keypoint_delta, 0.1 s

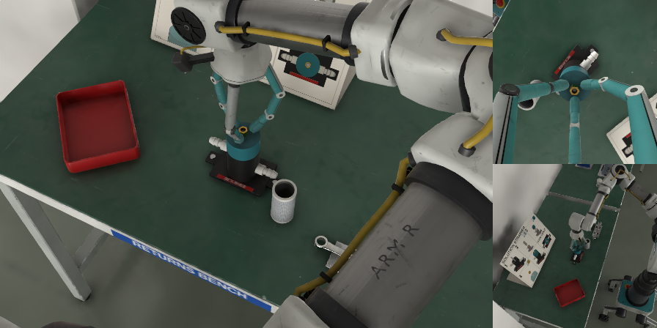R -6 719 557, 1 100 0, 29 0 96, 21, tips 0 -17 199, 14 9 200, -15 8 199. Base. Camera 845, 0 83 56, 100 0 0

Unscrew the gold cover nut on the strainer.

R500500500503500509497500491t500505500i495497500m504498500 B500500500
